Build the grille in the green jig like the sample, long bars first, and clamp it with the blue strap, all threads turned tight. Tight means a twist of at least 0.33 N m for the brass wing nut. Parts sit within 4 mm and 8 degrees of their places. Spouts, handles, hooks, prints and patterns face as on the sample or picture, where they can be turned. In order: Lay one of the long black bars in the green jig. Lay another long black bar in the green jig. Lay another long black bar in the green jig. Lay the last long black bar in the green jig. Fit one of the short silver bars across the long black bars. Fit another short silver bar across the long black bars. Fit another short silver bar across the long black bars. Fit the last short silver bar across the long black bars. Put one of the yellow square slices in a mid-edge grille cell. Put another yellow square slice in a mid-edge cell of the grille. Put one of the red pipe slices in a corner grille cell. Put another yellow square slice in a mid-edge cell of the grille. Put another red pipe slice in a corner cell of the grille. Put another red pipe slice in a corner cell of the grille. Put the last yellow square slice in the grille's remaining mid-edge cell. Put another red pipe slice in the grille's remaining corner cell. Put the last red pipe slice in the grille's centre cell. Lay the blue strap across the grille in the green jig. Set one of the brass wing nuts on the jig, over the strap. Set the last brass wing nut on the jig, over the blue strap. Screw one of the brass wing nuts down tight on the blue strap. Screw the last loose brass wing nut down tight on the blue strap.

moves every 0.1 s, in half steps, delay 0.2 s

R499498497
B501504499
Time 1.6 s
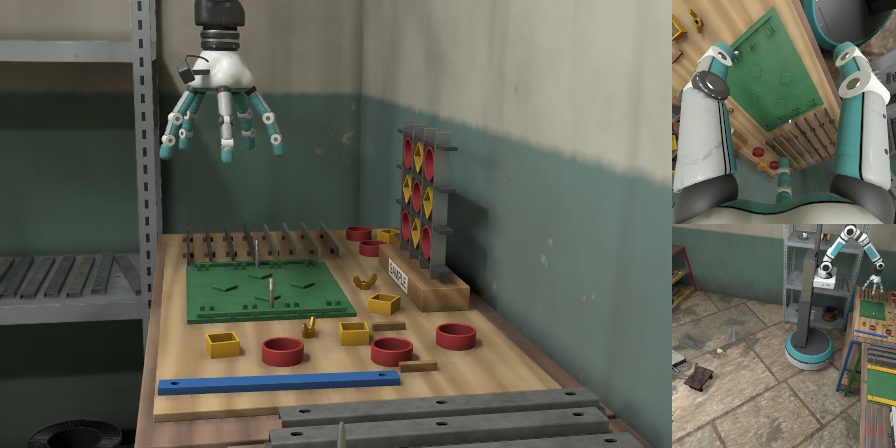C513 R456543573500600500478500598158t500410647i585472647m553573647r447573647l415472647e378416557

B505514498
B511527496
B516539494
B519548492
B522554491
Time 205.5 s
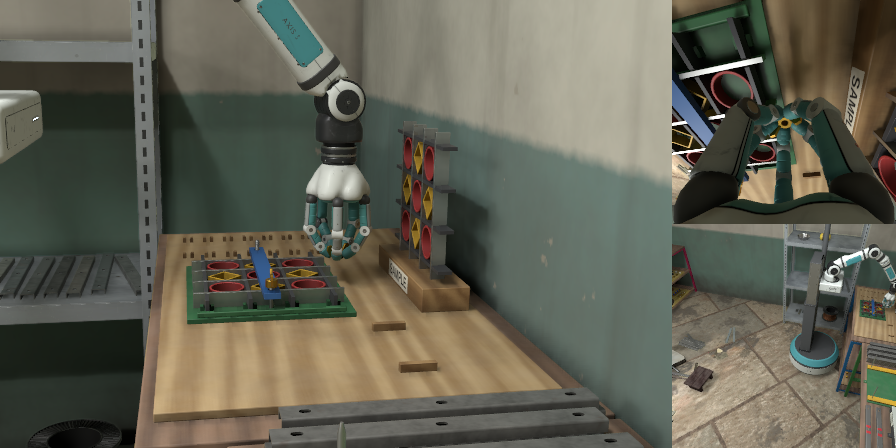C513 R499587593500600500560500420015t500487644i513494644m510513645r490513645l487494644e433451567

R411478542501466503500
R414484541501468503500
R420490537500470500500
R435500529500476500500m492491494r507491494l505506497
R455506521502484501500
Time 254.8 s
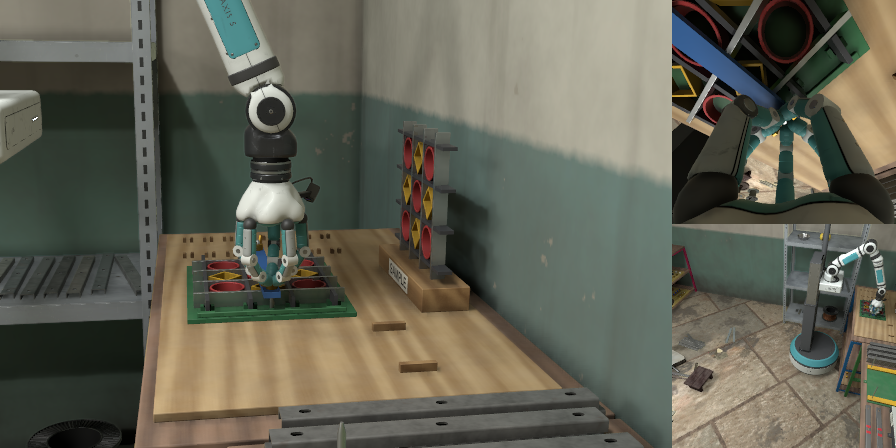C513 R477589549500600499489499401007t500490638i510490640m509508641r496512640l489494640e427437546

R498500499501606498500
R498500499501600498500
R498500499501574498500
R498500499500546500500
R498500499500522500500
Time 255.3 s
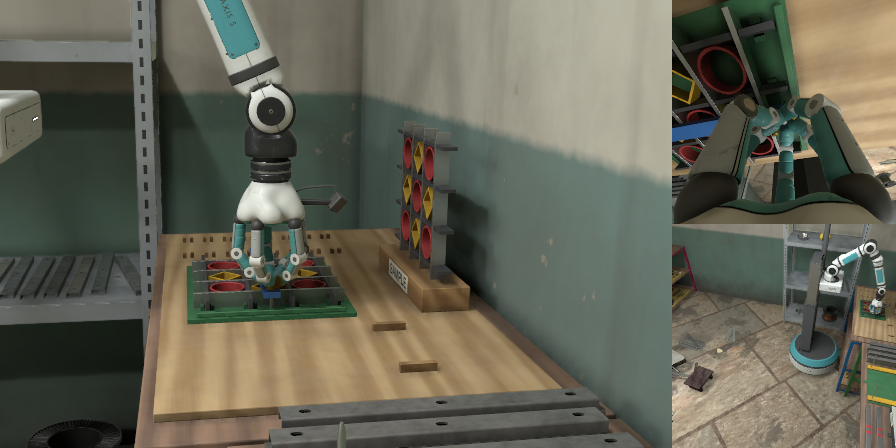C513 R477589549500600500412500452007t500490638i510490640m509508641r496512640l489494640e427437545

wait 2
R498498499501500498500t500513491i475512478m482479477l525511478
R498496499t500503497i486508488m488488487r506486488l514508488
Rt500487505i507501501m502507501r493504501l493500502
Rt500476508i521496506m511520506r484517506l478495506
Rt500476508i522496506m513523507r482519507l477495507
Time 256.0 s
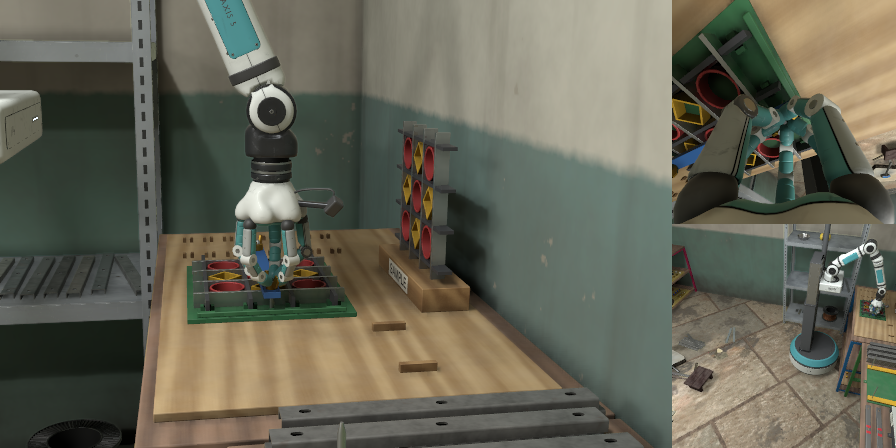C513 R477589549500600500404500472007t500490638i510490640m509508641r496511640l489494640e427437545

Ri520497506m512517506r486517506l480495506
Ri515500503m505507502r494507502l491498502
R499498497500496500500i506503501
R499498497500478500500i501503500
R499498497500454500500
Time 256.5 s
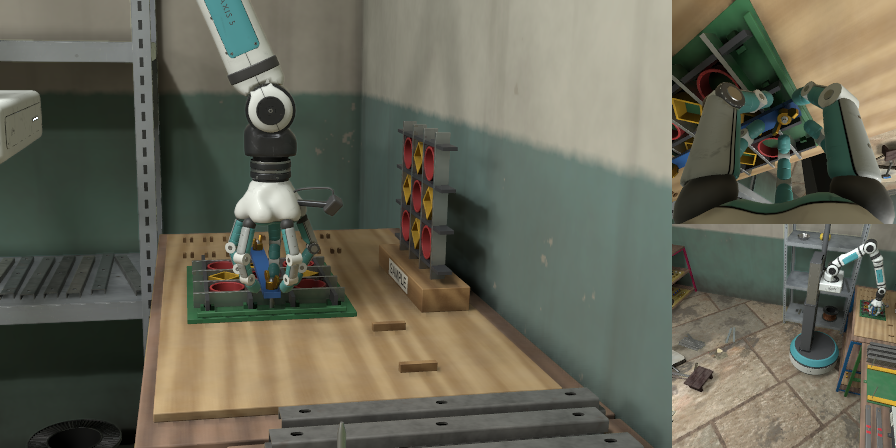C513 R477589549500600500404500472055t500465646i533485647m521529647r479529647l467489647e427437545

R498498499500426500500
R498498499500406500500
R498500499500398500500i499501500
R499500497500396500500
R499498497500396500500
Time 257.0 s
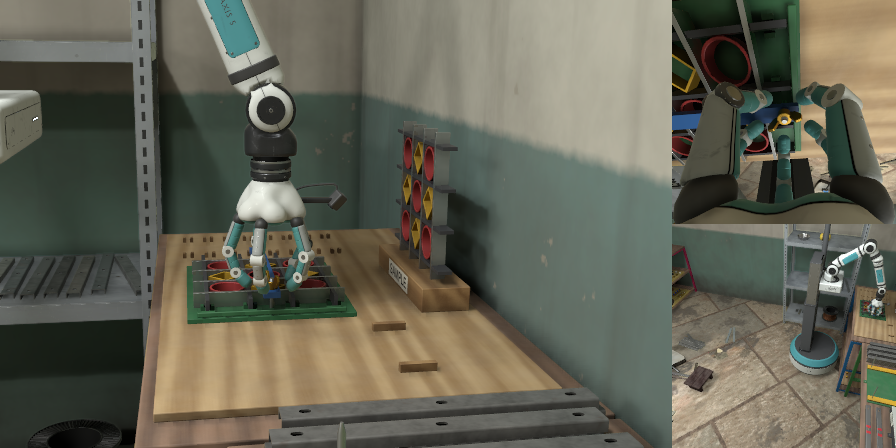C513 R477589549500600500424500435056t500465646i535488647m521529647r478530647l466489647e427437545

R498498499500396500500
R498498499500396500500
R498498499500396500500
R498498499502398501500
R498498499500398500500
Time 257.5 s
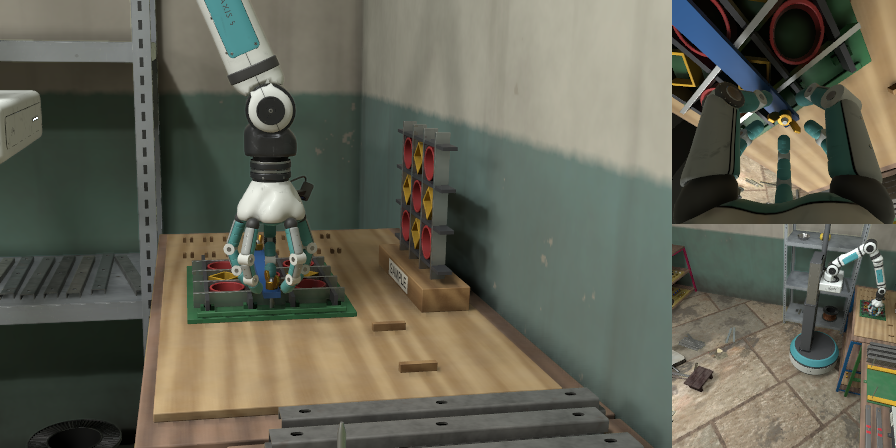C513 R477589549500600499520499402056t500465646i534489647m521529647r478530647l466489647e427437546

R499498497500396500500
R498498499500396500500
R498500499500396500500
R498500499500396500500
R499498497500396500500
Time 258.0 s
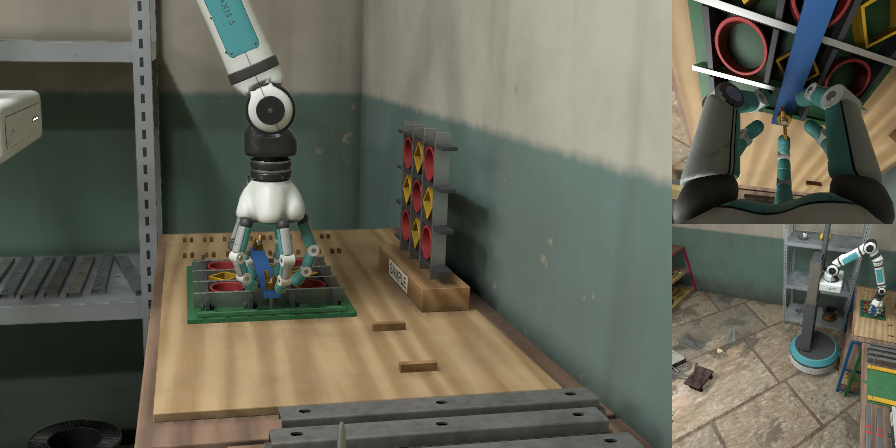C513 R477588549500600500588500452056t500465646i534489647m521529647r478530647l466489647e427437545

R499498497500396500500
R498498499500396500500
R498498499500396500500
R498498499500396500500
R499498497498396499500
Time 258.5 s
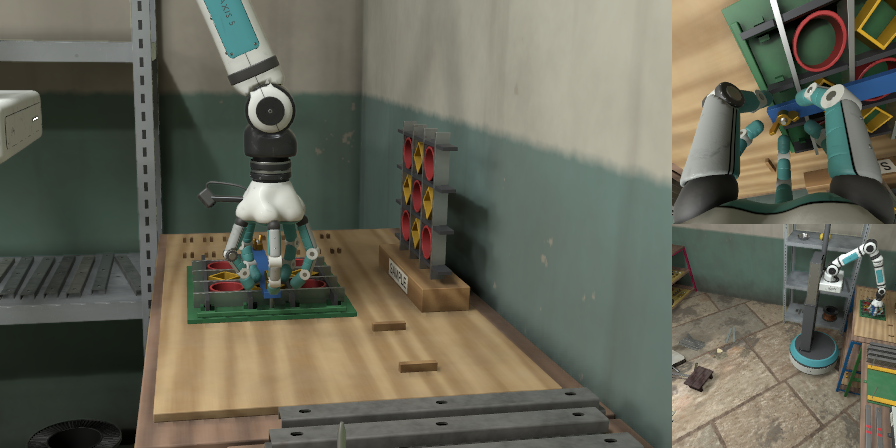C513 R477589549500600500589500545056t500465646i534489647m521529647r478530647l466489647e427437545

R499498497498396499500
R498498499500398500500
R498498499500398500500
R498498499500406500500
R498498499500420500500
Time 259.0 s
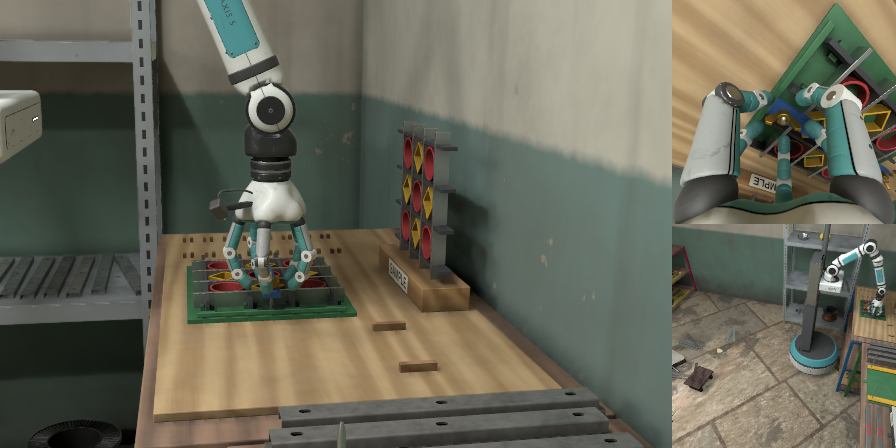C513 R477589549500600500513500599056t500465646i534489647m521529647r478530647l466489647e427437545

R498500499500446500500
R498500499500470500500
R499498497500488500500
hold
hold
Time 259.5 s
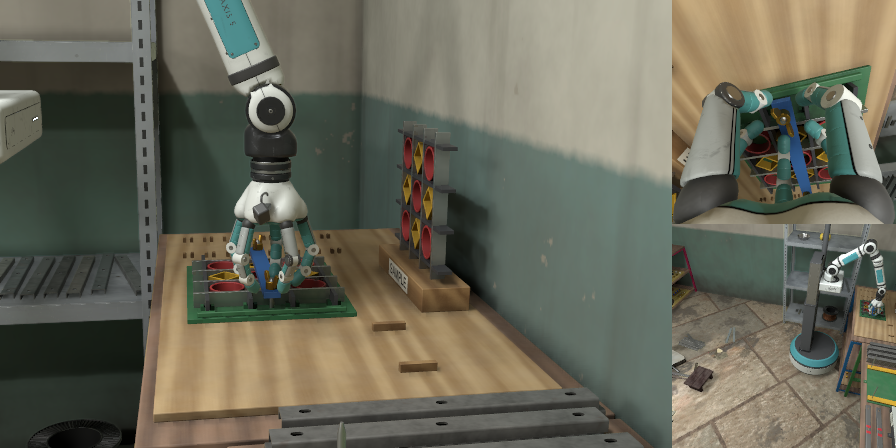C513 R477589549500600500445500583056t500465646i534489647m521529647r478530647l466489647e427437545

R498498499
hold
hold
hold
R498500499
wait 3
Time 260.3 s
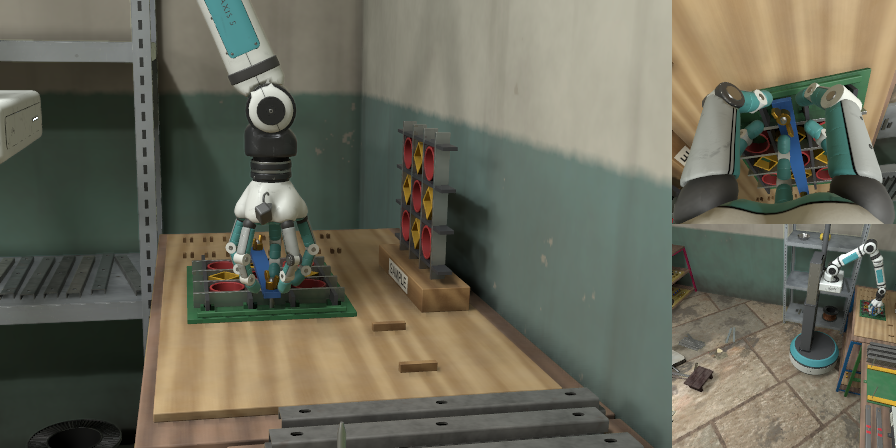C513 R477589549500600500444500583056t500465646i534489647m521529647r478530647l466489647e427437545

R498500499500458500500t500502500i496501500m498497500r502498500l503501500
R498500499500424500500t500506500i493502500m496494500r504495500l506502500
R500500500501444498500t500509500i490503500m494492500r506492500l509503500
R498498499501480498500t500511500i489504500m493490500r507491500l511503500
Rt500511501i488504500m493490500r507490500l512504500
Rt500510501i494502500m496495500r507491500l510503500
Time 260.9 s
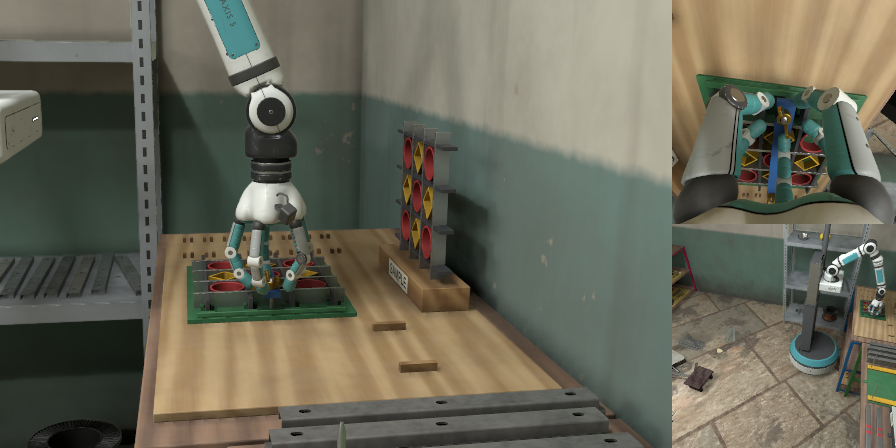C513 R477589549500600500419500558045t500470646i529491647m518525647r481526647l470491647e427437546

Rt500504500i499500498m496495499r500499499l505502499
R500500500500504500500i493502497m498498499r502497498
R499502497500524500500t500512493i477508488m489485490r512484489l515505491
R499500497500548500500t500520487i466511479m484477481r518474481l526508482
R498498499502574501500t500521487i465512477m484478481r519474480l525508482
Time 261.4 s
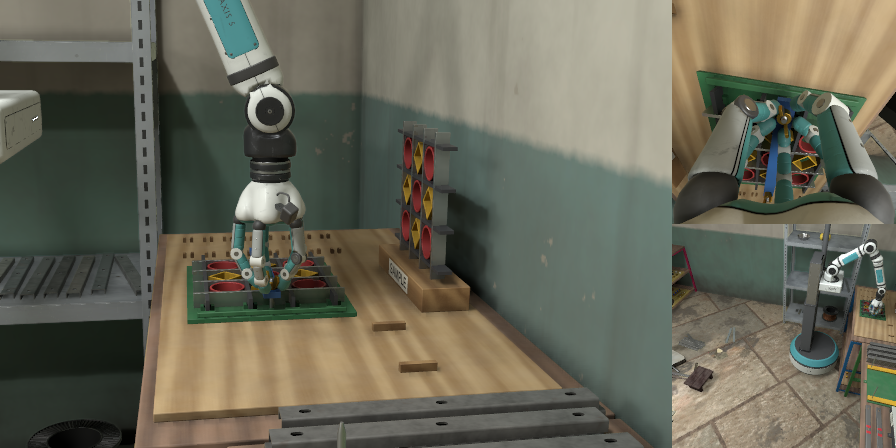C513 R477589550501600500418501558026t500480647i525492648m511515647r486520647l482494646e427437546

R496498500503594499500t500521485i461514472m482476477r517480481l525507480
R494498499503604499500t500521485i459518468m480474474r518480479l526508478
R493498501503606499500t500519487i462522470m480474475r517480481l525508480
R493498501502608501500i465523471
R493498501502606501500t500518487i475514480r515481482l523509481
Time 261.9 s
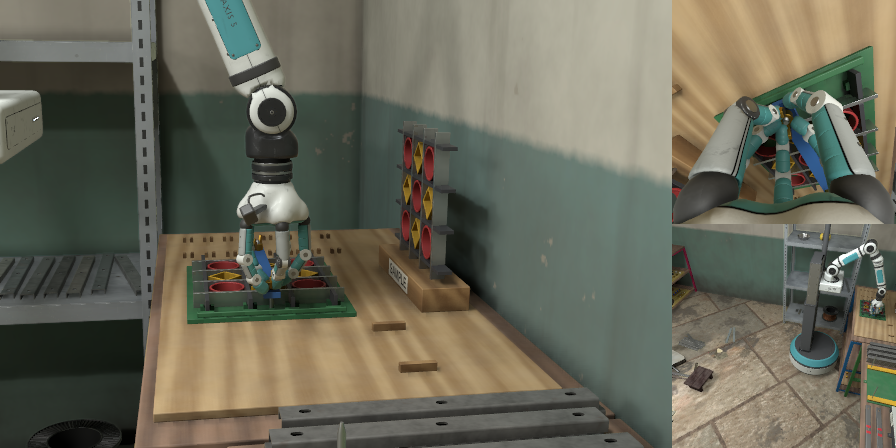C513 R477589549501600500474500597011t500487643i519484648m510512645r491508642l490496642e427437545

R493498501502606501500t500518488i476513482m478477475r514482483l522509482
R492498503502606501500
R494498504502608501500t500517488i477512483m477478476r513482483l521509483
R496498505500608500500
R496498505500606500500
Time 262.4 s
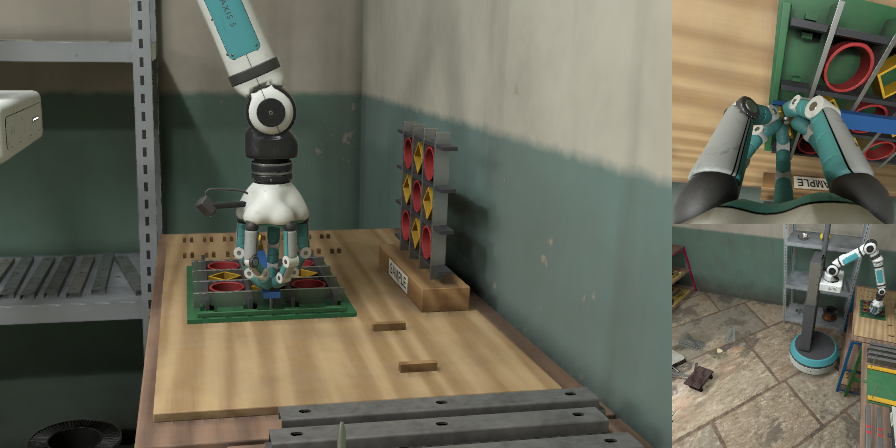C513 R477589549501600500565499576011t500487643i514491645m511511645r493508641l490496642e427437545

R497498505502606501500i478511484m477478476r512482484
R497498505502608501500
R499498506502608501500
R499498506500606500500t500518488i478510485m476478476r512481483l521510483
R501498507501606498500
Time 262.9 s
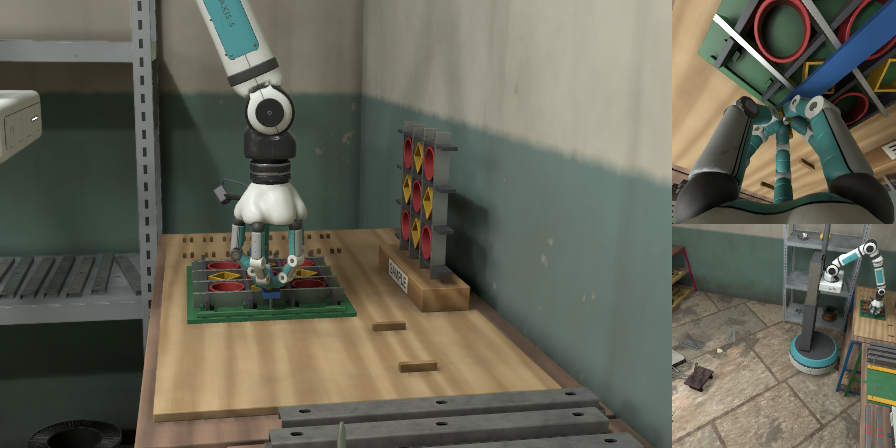C513 R477589548500600500600500499011t500487643i514491645m511512645r492508641l490496642e427437545

R502498505501606498500
R502498505503608499500i479510486m481476476l521511482
R505498504503608499500
R505498503501608498500t499517488i479509486m482476477
R505498503501606498500t499517488i480508487r511481483l520511483
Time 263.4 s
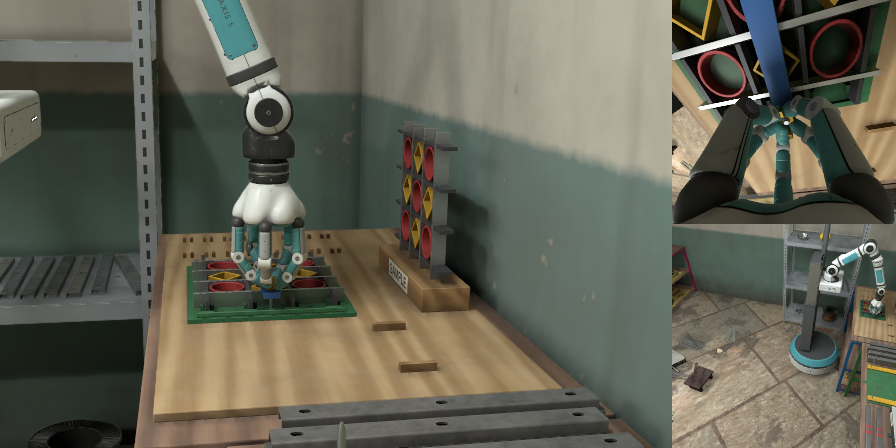C513 R476589549500600500547500412010t500487643i514491645m507514645r492508641l490497642e427437545

R504498502501606498500
R504498500501604498500
R505498498501582498500t499517488i481509488m482476477r510481484l520506484
R505498498501556498500
R504498497501530498500t499517488l521507483
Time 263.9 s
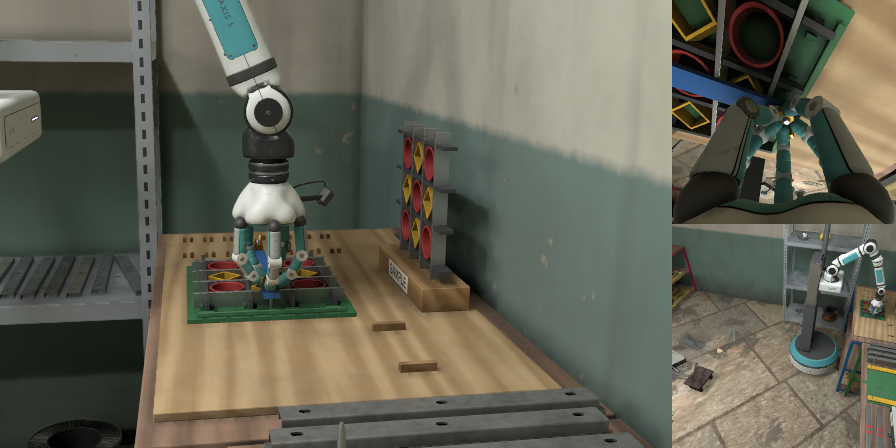C513 R476589550500600500463500407010t500487643i514490645m508513645r493508641l490497642e427437546

R504498497501512498500t499517488r509481485l520509484
Rt499518487i480510487m480475475r509480484l519510484
hold
R504500495501504498500t499518487l519511483
R504500495501512498500
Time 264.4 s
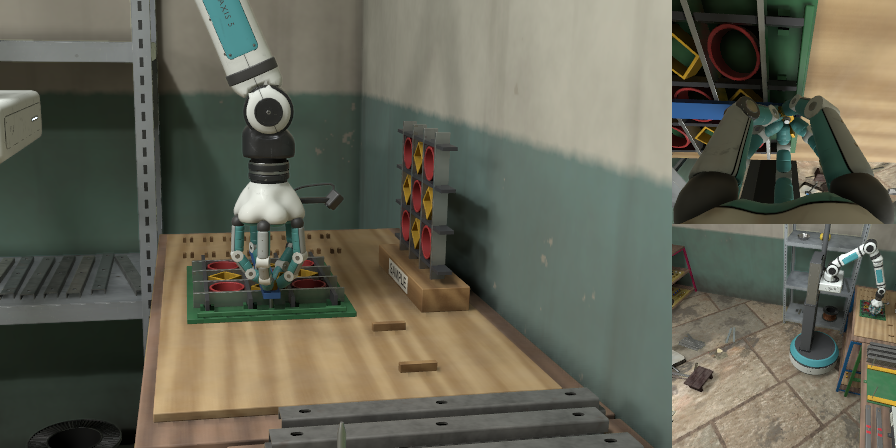C513 R476589550500600500433500425010t500487643i514490646m509513645r494508640l492496640e427437546

R504498495500524500500
R504498495500544500500t499518487i481510488r508479484l519512483
R504500495501560498500t499518487i480510487m479475474r512484485l518512485
R503498495501552498500t499518487
R503498495501534498500t499518486i480509487l518513484
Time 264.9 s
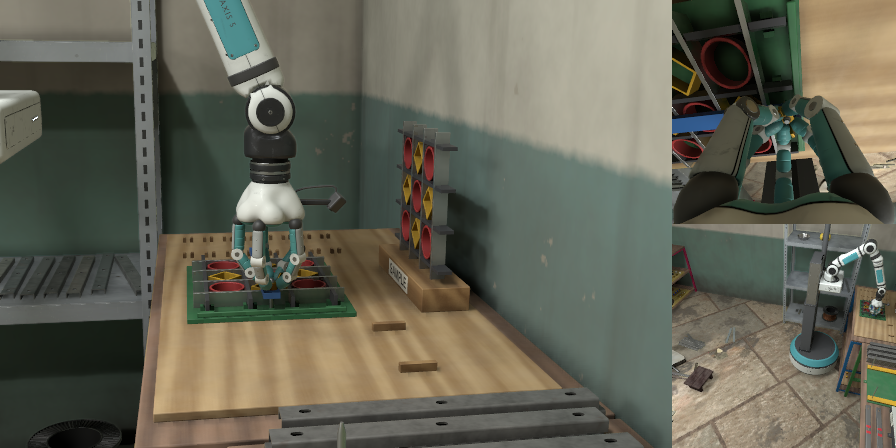C513 R476589550500600500418500443010t500487643i514490646m509513645r494508640l492496640e427437546

R503500495501518498500t499518487i480510487l519507485
Rt499518487m478475473
R502498492t498518487
Rt498518487m477475473l520508484
Rt499515489i484508490m481479479r510486488l516506487
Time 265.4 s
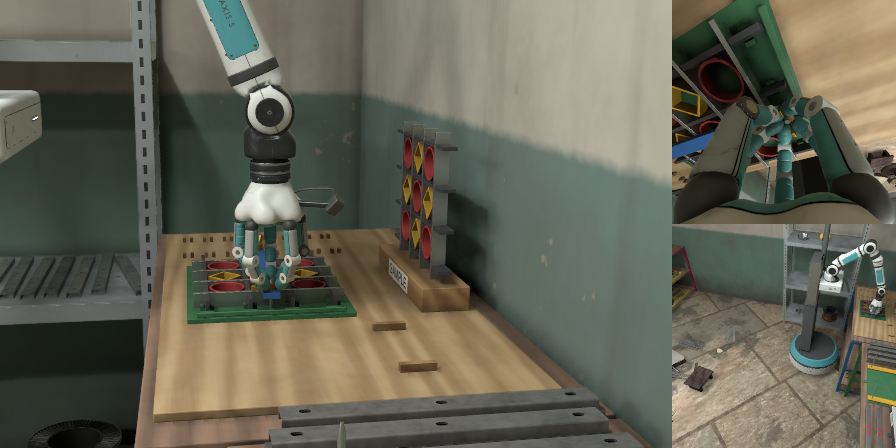C513 R476589550500600500408500461010t500487643i514490646m510513645r495508640l493497640e427437546

Rt500506497i494503497m492491494r504494496l507503496
R502496492499498497500t500499500i501500500m500500501r500501500l499500500
Rm500501500
Rt500500499r499501500
R503498493500502500500t500500499i500500499m500501499r499501500l499500500
Rt500498499i502500499m501502499r498502500l498500500
Rt500492500i509499500m504506500r495507502l491498502
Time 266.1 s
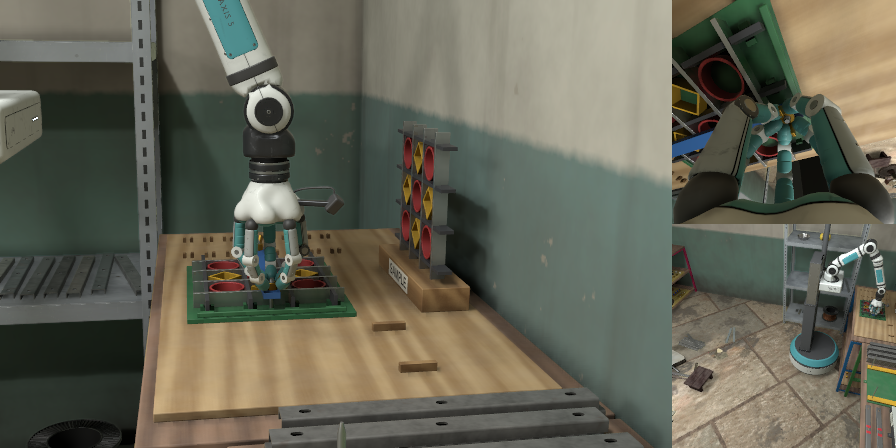C513 R476589550501600500409500460013t500485644i516489646m511514646r494509640l491496641e427437546

R503496493501498498500t500484502i515500500m507511500r490513504l485496504
R503494493501482498500t500477503i517500501m508512501r488516505l480495505
R504496495501462498500t500476503i512500501m507510501r490514504l483495504
R502498496500434500500m504506501l488497502
R498498499498412499500t500499501
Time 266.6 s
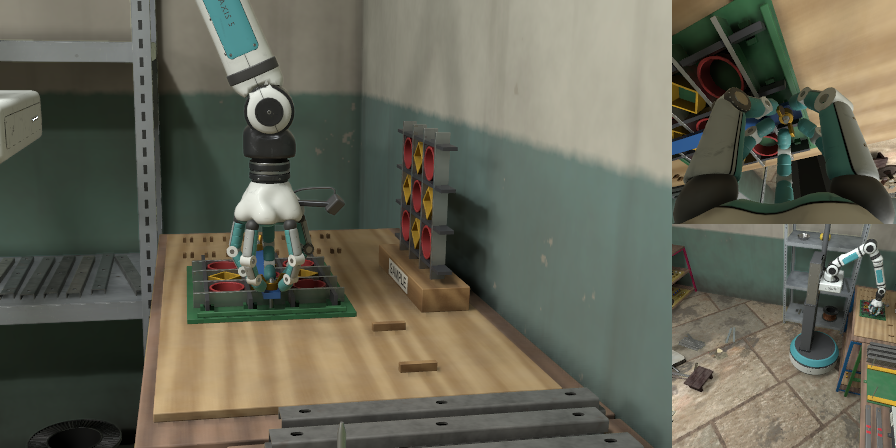C513 R476589550500600500411500455038t500471645i528489646m517523645r486520644l478492644e427437545

R496498498498400499500t500506501r498502501l497499501
R496498498500398500500
R498498499500398500500
R498498499500398500500
R498498499500398500500i500501500
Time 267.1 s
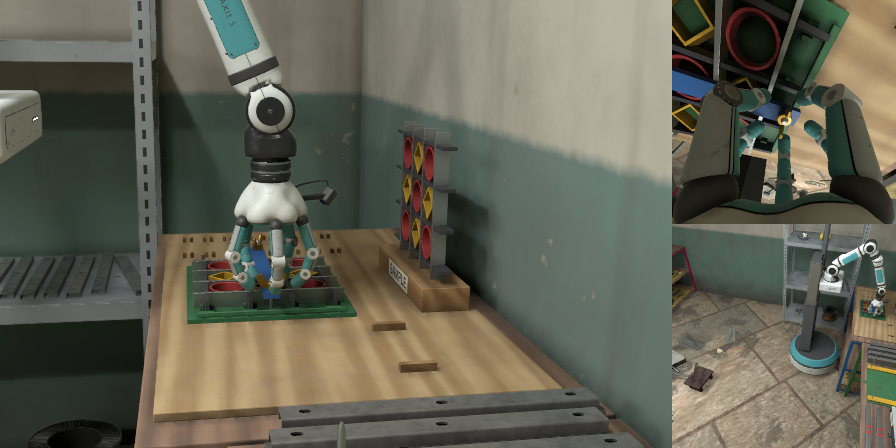C513 R477589549500600500470500405056t500463647i534488647m521529646r479529646l466489647e427437545

R499498497500398500500
R499500497500398500500
R498500499500398500500
R498498499500398500500
R498498499500396500500
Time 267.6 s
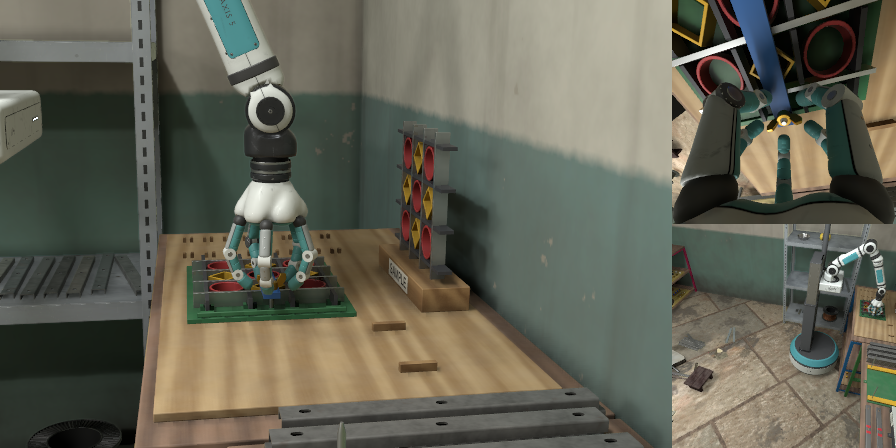C513 R477589549500600500560500420055t500464647i534489647m521529646r479529646l466489647e427437545

R499498497500398500500
R499498497500400500500
R498498499500410500500
R498498499500426500500
R498498499501452498500
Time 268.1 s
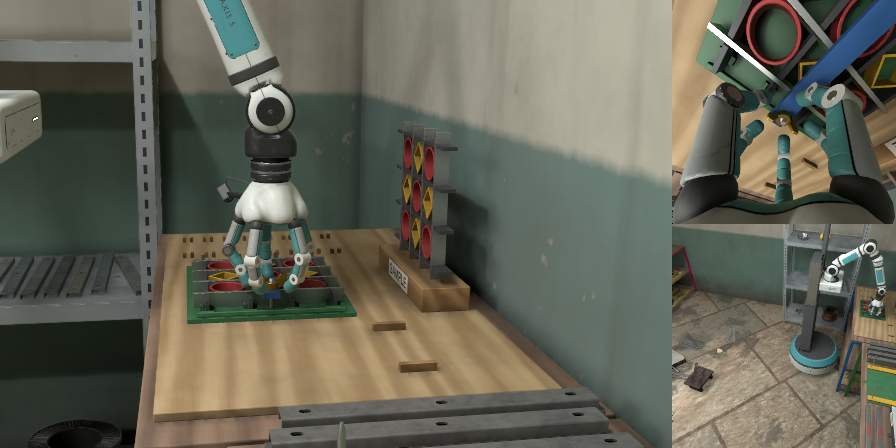C513 R477589549500600500600500493055t500464647i534489647m521529646r479529646l466489647e427437545

R499498497501476498500
R499498497500490500500
hold
R498500499
hold
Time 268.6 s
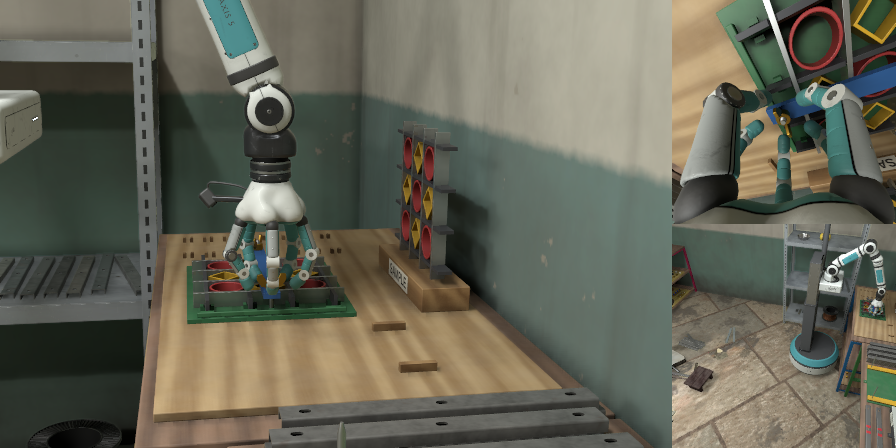C513 R477589549501600501591499541055t500464647i534489647m521529646r479529646l466489647e427437545

Rt500502500i499500500m500499500r501499500l502501500
R498498499500488500500t500506500i495501500m497497500r503496500l505502500
R498498499500474500500t500509500i492502500m495494500r505494500l508503500
R499500497500468500500t500511500i490503500m494492500r506492500l510503500
R499500497500468500500t500511500i489504500m493491500r507491500l511504500
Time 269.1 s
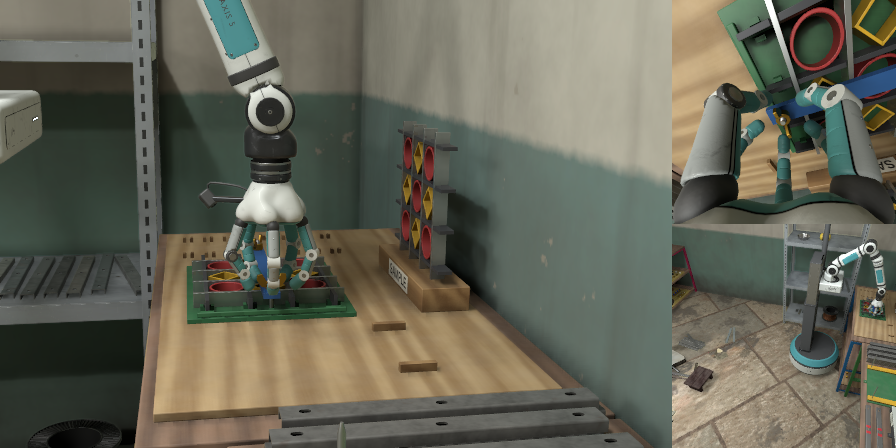C513 R477589549500600500590500544052t500466647i533489647m521528646r480528646l468490647e427437545

R498500499498478499500t500506500i488504500m493490500r507490500l511503500
Rt500501500i495502500m497496500r500499500l506502500
Rt500499499i495502499m497496500
Rt500507497i493502496m496494497r507492495l509503495
Rt500520489i477507485m486480485r518476484l526509483
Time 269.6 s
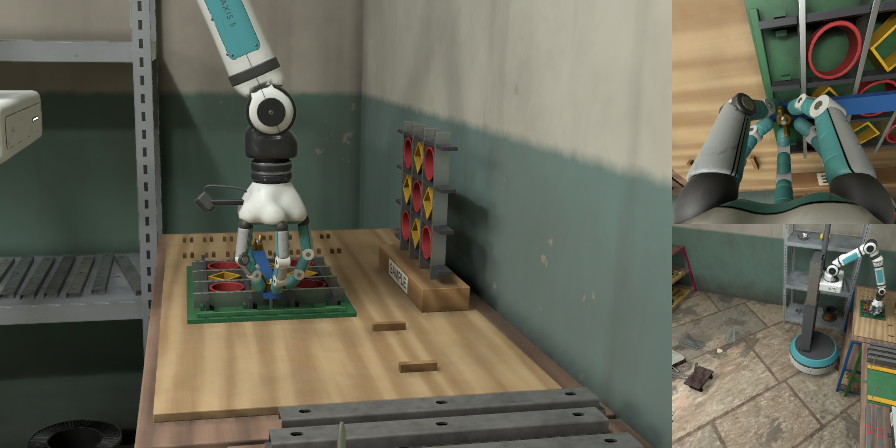C513 R477589549501600500578500563028t500477647i519494647m512517647r485519648l480493648e427437546

R496500498499502502500t500530481i465511471m479471471r526465469l539513468
R496498500499514502500t500530478i463512466m479470467r528464463l536512466
R497496501500530500500t500525481i463510467r522479475l534509468
R495496502501552498500t500524482i464509469m479473470r520482480l532508472
R495496502501570498500t500523483i465509470m478475472r517483482l530506475
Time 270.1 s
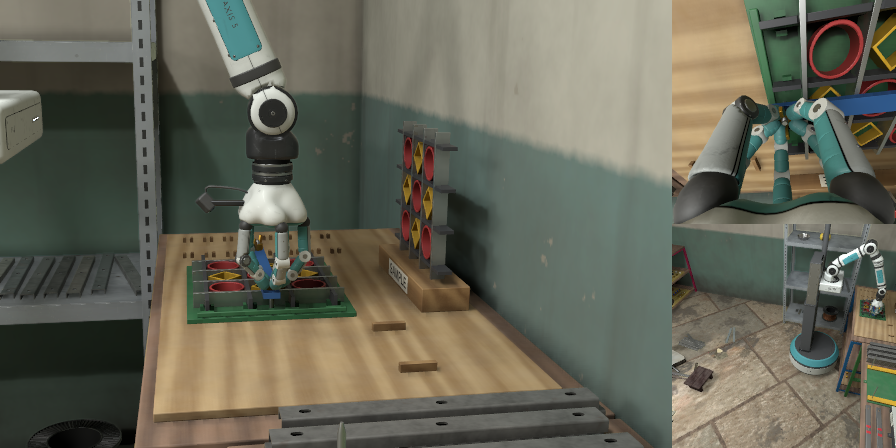C513 R477590549500600499580501560010t500485644i515497644m509511643r490506641l489498643e427438546

R495498502500562500500i466509471r516484484l529505476
R496498505502540501500t500522484r516485485l528504477
R496498505502520501500i466509472r516486486l528503478
Ri465509471m478476473l528502478
Rt501522484i466508471r515487487
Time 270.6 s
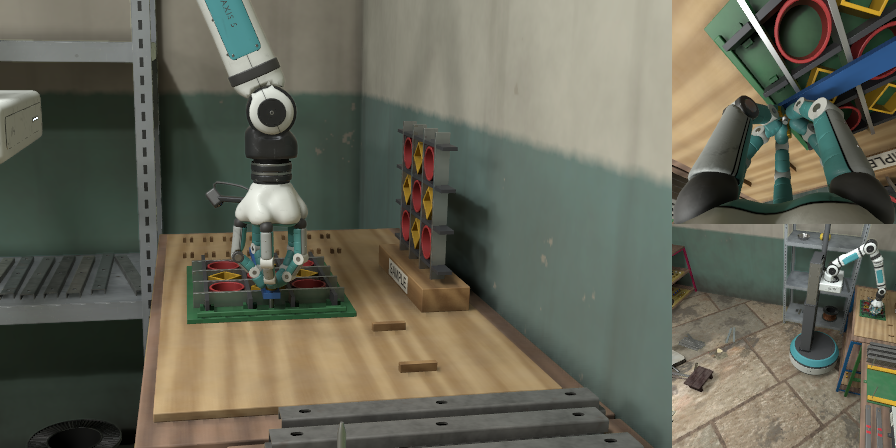C513 R477589549501600499598500519010t500485644i516496644m511510643r492506641l490498642e427437545

Rt501522485r515488488l528501478
R496498505500506500500
R496498505500514500500t501522485r515489489l528500479
R496498505502526501500t501522485i467508473m479476474r515490490l528499480
R496498505502546501500t501521485m479477475r514491491l527498480
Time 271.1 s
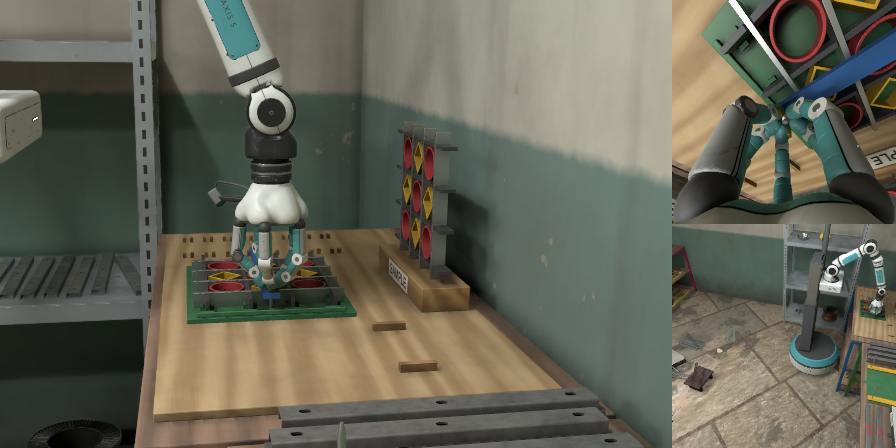C513 R477589549501600499599499515010t500485644i516496645m510510643r492506641l490498642e427437545

R496498505502560501500t501521485r514492491
R496498505500552500500t501521485i468508474m480478476r513494492l526498481
R497498505500534500500t501520486r513495493l525497482
R497498505502518501500t501520486i469508475m479479477r512495494
Rt502520486r512496495l525496483
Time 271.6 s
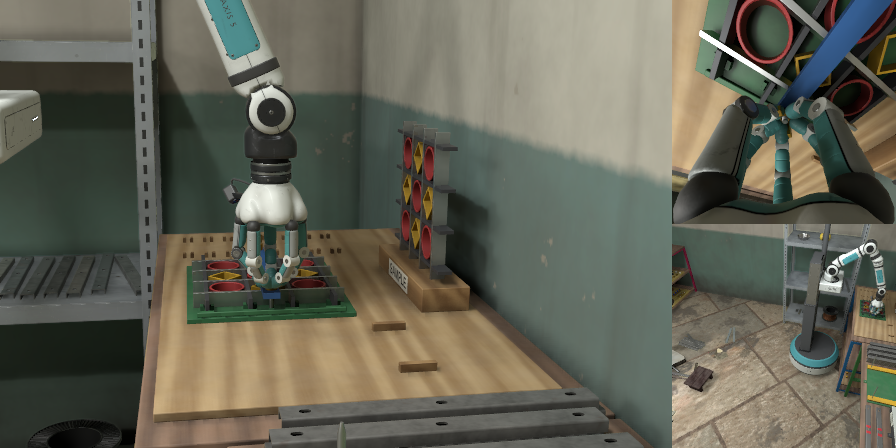C513 R477589548501600499598499478010t500485644i516495645m511510643r492506642l490497642e427437545

Rt502520486
R497498505500504500500t502520487r511497496l525495483
Rt502520487i469507475
Rt502520486r511498496
Rt502519487i469507476m480480479r511499496l524495484
